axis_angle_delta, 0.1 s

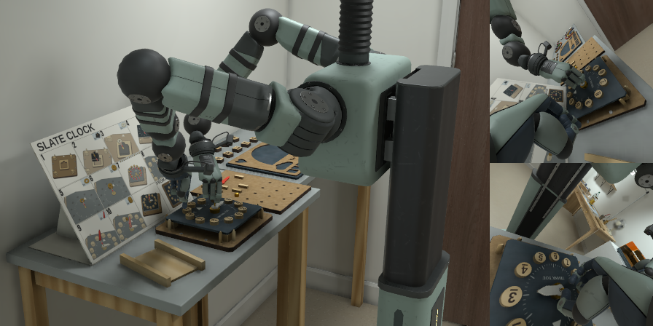R 406 -23 68, -1 -1 -100, -72 70 0, 5, tips 15 27 91, 15 52 92, 5 37 62, -8 34 55. L 404 114 111, 0 0 -100, -42 91 0, 0, tips 18 -37 67, 14 -40 105, 5 -36 62, -8 -34 55. Base. Camera -424 1337 741, 45 -83 -34, -88 -48 0

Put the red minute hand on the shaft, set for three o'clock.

right position: 0.0 -0.1 -0.1; rotation: 0.01 -0.02 -1.00 20.5; gripper: 0.5; thumb: 0.0 0.0 0.0; index: 0.0 -0.1 0.0; middle: 0.0 0.0 0.0; ring: 0.0 0.0 0.1
left position: 0.0 -0.1 0.0; rotation: 0.99 0.09 -0.09 0.1; thumb: 0.0 0.0 0.0; index: 0.0 0.0 0.0; middle: 0.0 0.0 0.0; ring: 0.0 0.0 0.0
base: 0.0 0.0 0.0
